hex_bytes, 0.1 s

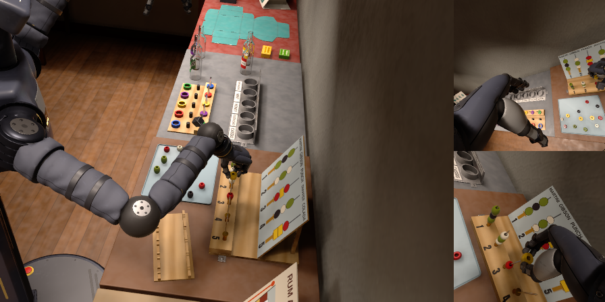R 102 950 1040, 0 100 0, 85 0 53, 15, tips 15 31 124, 23 60 125, 6 63 125, -11 42 56, -22 42 51. L -121 524 1229, 0 100 0, -94 0 -33, 96, tips 15 12 123, 21 -106 124, 4 -106 125, -13 -107 122, -28 -104 102. Base. Camera 1977, 6 64 77, 100 -9 0

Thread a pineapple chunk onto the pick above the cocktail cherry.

800800800800800800FF7800800800800800800800800800800800800800800800800800800800800800000800800800800800800800800800800800800800800800800800800
